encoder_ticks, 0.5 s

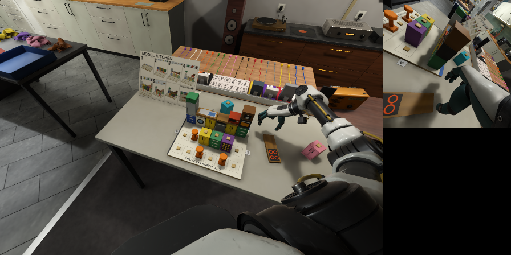R joints 8 64 63 97 -68 -67, 377 -605 80, 1 0 -100, 82 57 0, 65, tips 15 6 125, 24 87 126, 6 87 125, -10 41 67, -22 39 60. Torso joints 443. Base. Head -24 50. Camera 60 -37 695, 58 -26 -77, -41 -91 0
2136,2775,2762,3151,1279,1284,65,15,6,125,24,87,126,6,87,125,-10,41,67,-22,39,60,443,0,0,2048,1773,2620

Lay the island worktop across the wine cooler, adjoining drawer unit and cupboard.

2235,2699,2685,3083,1076,1027,66,15,6,124,24,87,126,6,87,125,-10,41,67,-21,39,60,443,0,0,2048,1773,2620
